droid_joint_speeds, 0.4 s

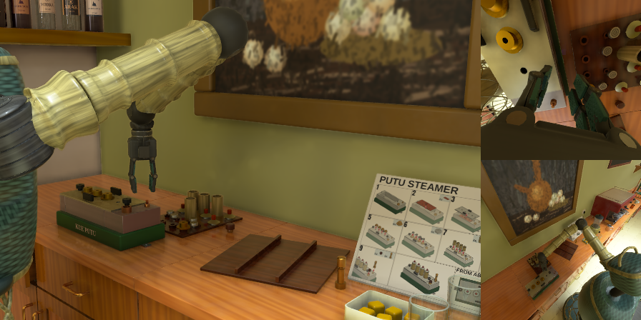R joints 115 11 62 106 -70 -62 23, 619 141 152, -1 0 -100, 88 -47 -1, 43. Torso joints 728. Base. Camera -324 -1175 536, 71 68 -19, 69 -72 1

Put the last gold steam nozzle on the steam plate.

[0.02, 0.15, -0.15, -0.08, 0.06, 0.05, 0.38, 0.62, -0.005, 0.000, 0.000, 0.000]
